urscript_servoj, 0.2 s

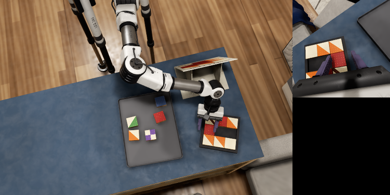R joints 35 97 -113 92 -117 75 111, 863 -14 57, 39 -38 -84, -71 -70 -1, 61. Torso joints 669. Base. Camera 1032 -360 1433, -32 14 -94, 58 81 -7
servoj([0.6084, 1.6978, -1.9721, 1.6047, -2.0401, 1.3158, 1.9396])
rq_move(114)
set_torso([0.669])
set_base([0.000, 0.000, 0.0000])

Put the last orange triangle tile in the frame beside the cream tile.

servoj([0.7633, 1.7400, -1.9461, 1.7259, -2.0066, 1.2677, 1.8694])
set_base([0.000, 0.000, -0.0001])
